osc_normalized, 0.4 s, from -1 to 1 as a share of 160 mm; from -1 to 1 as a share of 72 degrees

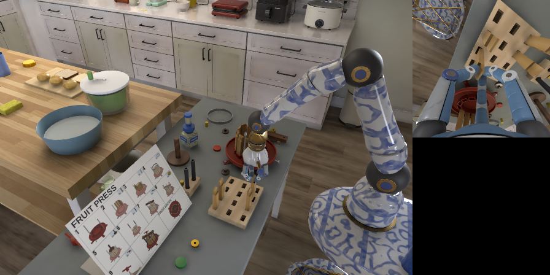R 452 24 919, -1 1 -100, 100 0 -1, 4, tips 0 -12 147, 6 6 145, -7 6 144. Base. Camera 234 786 1703, 38 -70 -61, -88 -47 -1

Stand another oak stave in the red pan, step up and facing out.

[0.063, -0.357, 0.284, -0.003, 0.004, 0.086, 1.00, 0.000, 0.000, 0.000, 0.006, -0.002, 0.005, -0.007, -0.002, 0.006, 0.000, 0.000, 0.000]
